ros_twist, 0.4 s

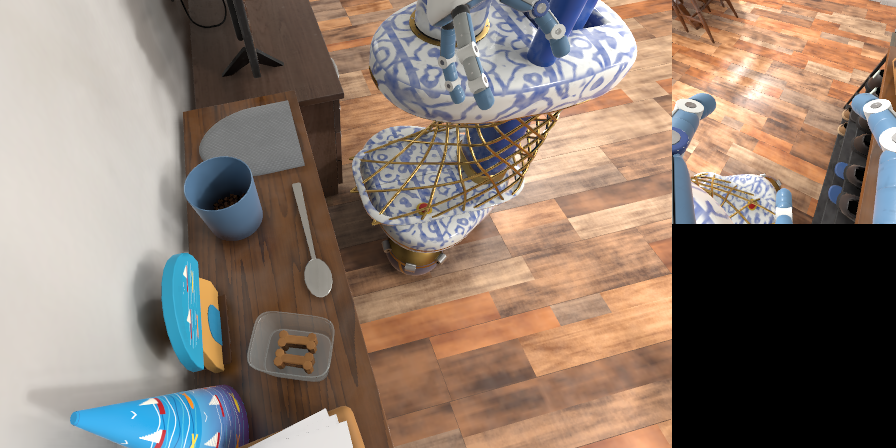R 164 332 318, -32 67 -67, 92 4 -40, 135, tips 0 -75 147, 65 38 147, -65 38 147. Camera 441 669 633, -9 -50 -86, -97 24 -4

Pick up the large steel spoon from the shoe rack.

twist: {linear: {x: 0.055, y: -0.007, z: -0.016}, angular: {x: 0.04, y: -0.80, z: 0.36}}
gripper: {position: 0.104}
thumb: {thumb_x: 0.000, thumb_y: 0.015, thumb_z: 0.000}
index: {index_x: -0.029, index_y: -0.015, index_z: 0.000}
middle: {middle_x: 0.029, middle_y: -0.015, middle_z: 0.000}
